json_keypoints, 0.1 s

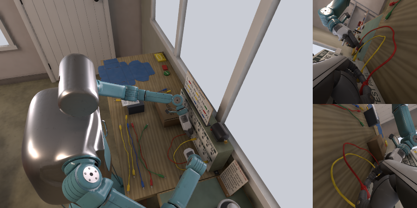R 568 -121 829, 42 1 -91, -2 100 0, 3, tips 18 34 106, 19 58 107, 7 46 62. L 623 50 817, 36 -21 -91, 12 98 -18, 1, tips 19 -35 106, 19 -57 107, 7 -45 62. Base. Camera 210 -539 1800, 22 65 -73, 96 -28 3
{"right": {"points": [517.9, -122.4, 938.2, 568.2, -132.3, 829.1, 567.7, -109.7, 829.1], "thumb": [17.5, 34.2, 106.1], "index": [18.6, 58.0, 107.2], "middle": [6.6, 45.6, 62.4]}, "left": {"points": [579.4, 75.1, 925.6, 624.0, 59.9, 814.8, 621.4, 39.6, 818.5], "thumb": [18.6, -35.3, 105.7], "index": [18.5, -57.1, 107.1], "middle": [6.6, -45.1, 62.5]}, "base": [0.0, 0.0, 0.000]}

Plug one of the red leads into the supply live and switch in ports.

{"right": {"points": [518.5, -122.2, 937.8, 568.7, -130.8, 828.7, 568.2, -110.8, 828.8], "thumb": [18.4, 38.5, 104.2], "index": [19.3, 54.0, 105.2], "middle": [6.6, 45.7, 62.5]}, "left": {"points": [589.0, 77.6, 926.6, 633.5, 62.0, 815.8, 631.1, 42.3, 819.4], "thumb": [20.0, -53.8, 95.0], "index": [22.5, -40.0, 96.0], "middle": [6.6, -44.4, 62.6]}}
